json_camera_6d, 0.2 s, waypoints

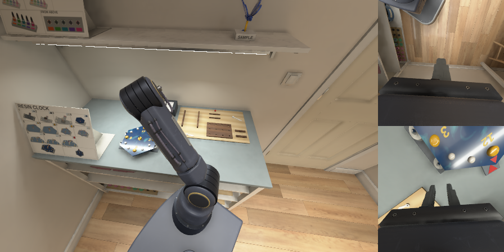R -167 6 812, 0 66 75, -79 -46 41, 26. L -386 487 150, -1 66 75, -13 75 -65, 0. Base. Head -54 49. Camera 686, 0 -66 -75
{"right": {"position": [-0.167, 0.006, 0.812], "rotation": [-0.615, 0.588, -0.526, -0.789, -0.461, 0.406], "gripper": 0.026}, "left": {"position": [-0.386, 0.487, 0.150], "rotation": [0.991, 0.103, -0.084, -0.133, 0.746, -0.652], "gripper": 0.000}, "base": [0.000, 0.000, 0.000], "head": [-0.937, 0.847]}

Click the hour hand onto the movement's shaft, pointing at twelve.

{"right": {"position": [-0.126, 0.010, 0.812], "rotation": [-0.833, 0.411, -0.370, -0.553, -0.624, 0.552], "gripper": 0.026}, "left": {"position": [-0.386, 0.487, 0.150], "rotation": [0.991, 0.104, -0.083, -0.133, 0.746, -0.653], "gripper": 0.000}, "base": [0.000, 0.000, 0.000], "head": [-0.935, 0.847]}
